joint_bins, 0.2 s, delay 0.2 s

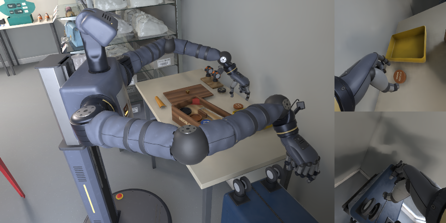R joints 98 30 -99 67 -119 89 -89, 700 -280 147, 0 0 -100, 60 -80 0, 30, tips 15 16 124, 15 78 126, 6 44 74, -10 40 66, -22 39 60. L joints 98 53 -110 75 106 -42 -13, 656 330 77, 0 0 -100, -87 48 0, 43, tips 15 -7 124, 15 -87 125, 6 -43 74, -10 -40 66, -21 -39 60. Torso joints 630. Base. Camera 352 -819 727, -7 84 -53, 100 4 -6

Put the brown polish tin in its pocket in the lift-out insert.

128 128 128 129 128 128 128 81 128 128 128 128 128 128 128 128 128 128 128 128 128 128 128 121 127 129 126 127 133 127 113 128 128 128 128 128 128 128 128 128 128 128 128 128 128 128 128 128 128 128
